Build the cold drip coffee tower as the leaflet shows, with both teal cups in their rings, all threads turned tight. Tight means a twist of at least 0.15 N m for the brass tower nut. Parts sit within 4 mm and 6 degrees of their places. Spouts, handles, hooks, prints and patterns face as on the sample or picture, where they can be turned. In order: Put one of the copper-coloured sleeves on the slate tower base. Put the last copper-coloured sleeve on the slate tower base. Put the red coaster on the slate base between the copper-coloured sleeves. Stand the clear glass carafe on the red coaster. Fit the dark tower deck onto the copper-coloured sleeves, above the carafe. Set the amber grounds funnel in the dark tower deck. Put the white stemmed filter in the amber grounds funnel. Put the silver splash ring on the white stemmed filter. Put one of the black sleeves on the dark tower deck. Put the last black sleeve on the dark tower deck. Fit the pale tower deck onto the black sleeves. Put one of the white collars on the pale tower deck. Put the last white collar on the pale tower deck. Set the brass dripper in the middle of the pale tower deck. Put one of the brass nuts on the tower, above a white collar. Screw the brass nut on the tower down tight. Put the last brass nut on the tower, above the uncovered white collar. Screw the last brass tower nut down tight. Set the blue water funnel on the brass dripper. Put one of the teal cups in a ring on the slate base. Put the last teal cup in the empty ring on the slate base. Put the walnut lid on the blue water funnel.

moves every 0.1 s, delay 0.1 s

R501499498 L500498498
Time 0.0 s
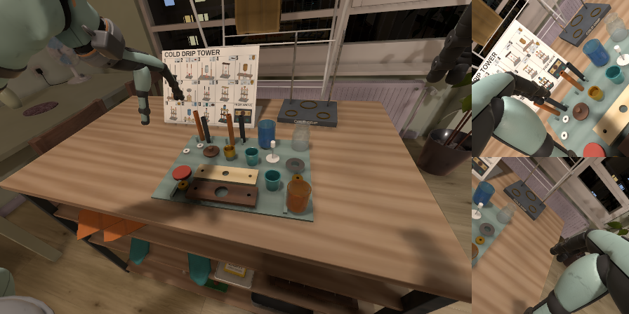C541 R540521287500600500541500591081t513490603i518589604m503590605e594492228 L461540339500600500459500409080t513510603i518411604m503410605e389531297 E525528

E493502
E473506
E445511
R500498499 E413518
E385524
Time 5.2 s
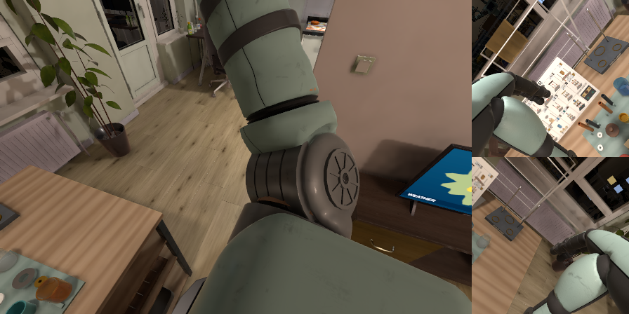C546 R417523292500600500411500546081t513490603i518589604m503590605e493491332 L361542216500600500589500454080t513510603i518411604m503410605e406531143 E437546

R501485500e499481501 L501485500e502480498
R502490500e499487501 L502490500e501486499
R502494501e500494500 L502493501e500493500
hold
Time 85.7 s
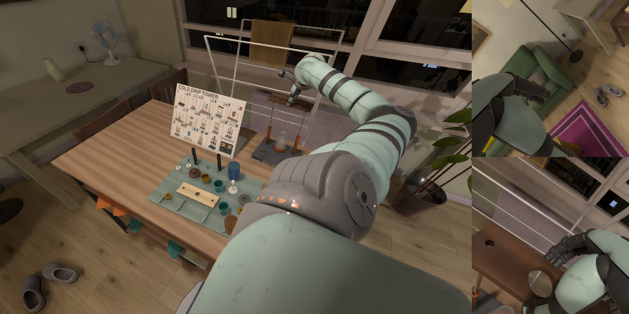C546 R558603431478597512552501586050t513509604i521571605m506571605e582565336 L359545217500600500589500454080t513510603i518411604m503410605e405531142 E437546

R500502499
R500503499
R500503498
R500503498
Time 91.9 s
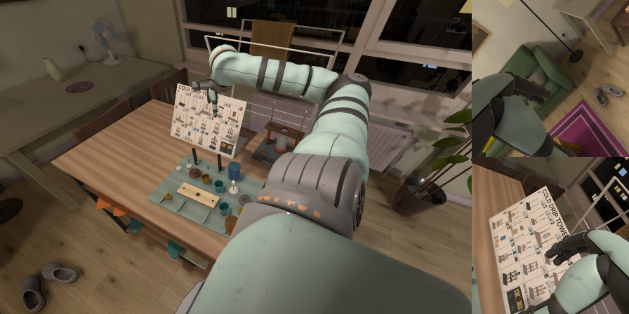C546 R478591393491600501471497596069t513499604i520580605m506580605e564555352 L359545217500600500589500454080t513510603i518411604m503410605e406531142 E437546

R479502439500478493500e487483506
R493503465499488496500e494492503
R499501487499495499500e497500501
R500499498e500500500
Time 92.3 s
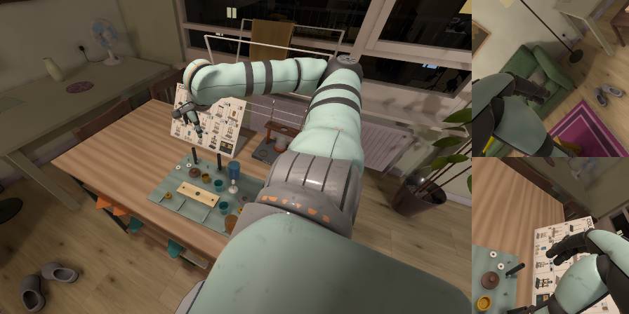C546 R469592372500600501447499585069t513499604i520580605m506580605e557548356 L359545217500600500589500454080t513510603i518411604m503410605e405531143 E437546

Re500502500
hold
R501497498t500503500i500497500m500497500
R503495495500497500500t500504500m500498500
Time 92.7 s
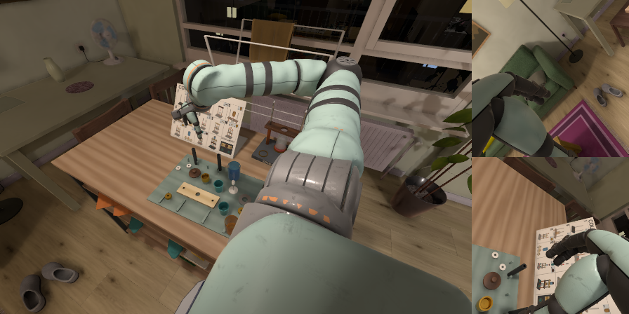C546 R469592371500600500446500584069t513499604i520580605m506580605e557548356 L359545217500600500589500454080t513510603i518411604m503410605e405531142 E437546

R505495492500493500500t500510501i499495501m500495501
R508500489500488500500t500503500i500498500m500498500
R510506487500484500500t500499500i499500500
R511510485500482500500i500501500m500501500
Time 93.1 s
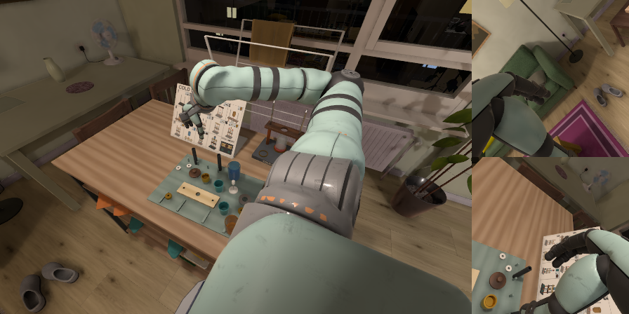C546 R471592368500600500435500576058t513505605i520575606m506576605e560554355 L359545217500600500589500454080t513510603i518411604m503410605e405531142 E437546

R511511485500482500500i500501500
R511513484500482500500
R510514484500482500500
R510515484500482500500e512528483
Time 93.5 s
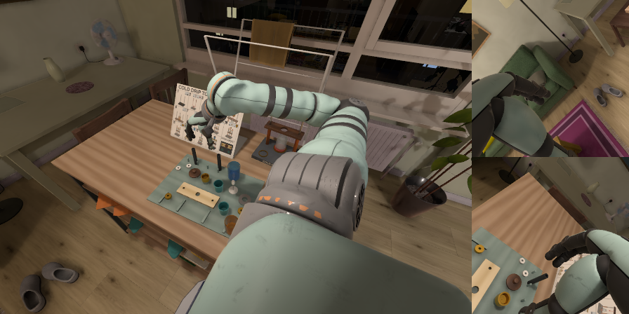C546 R475598361500600500416500555062t513503605i520576606m506577605e567568349 L359545217500600500589500454080t513510603i518411604m503410605e405531142 E437546

R510516484500482500500e510525483
R510516484500481500500e511521483
R511517485499481499500e510519483
R511517485500482499500
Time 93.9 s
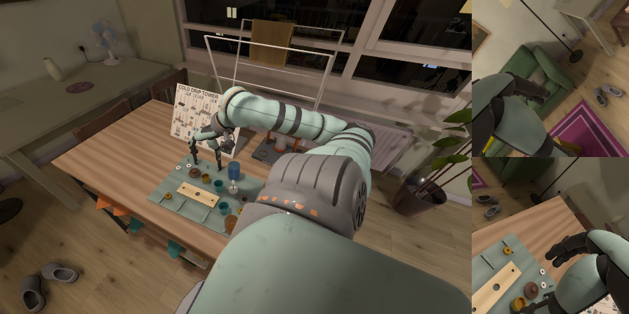C546 R480606354499600500404499529062t513503605i520577606m506577605e572579341 L359545217500600500589500454080t513510603i518411604m503410605e405531143 E437546

R510517484500482500500
R510518484500482500500
R511519485500482500500
R510519485500482500500
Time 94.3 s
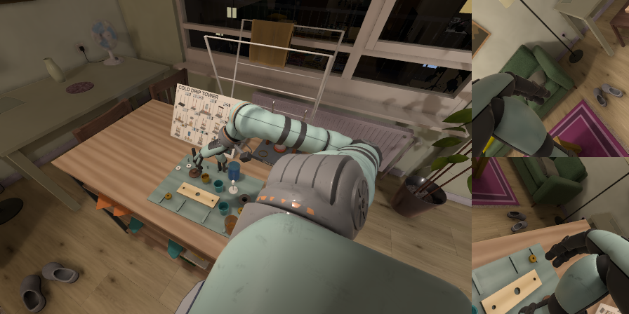C546 R484614348500600500400500502062t513503605i520577606m506577605e576586334 L359545217500600500589500454080t513510603i518411604m503410605e405531142 E437546

R510519485500482499500
R510519485500482499500e503510489
R511520485500482500500
R510521484499481500500
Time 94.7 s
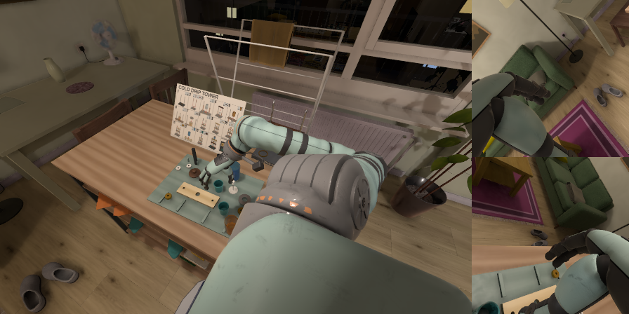C546 R488622342500600501402500478062t513503605i520577606m506577605e578590328 L359545217500600500589500454080t513510603i518411604m503410605e405531143 E437546

R510521485500481499500
R510522485500482499500
R510523485500482500500
R510525485500482500500e499510491
